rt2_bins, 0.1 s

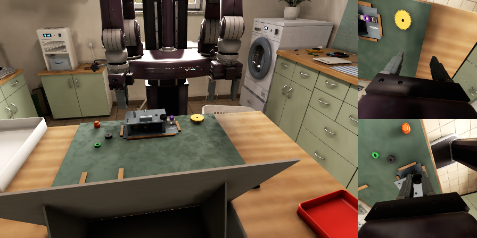R 301 -213 109, 0 1 -100, -98 21 0, 24. L 381 133 147, 0 -2 -100, 1 100 -2, 70. Base. Camera 1026 -135 444, -86 15 -49, 17 99 1

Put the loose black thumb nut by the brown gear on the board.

0 128 119 123 129 127 87 216 128 128 128 128 128 128 65 128 128 128
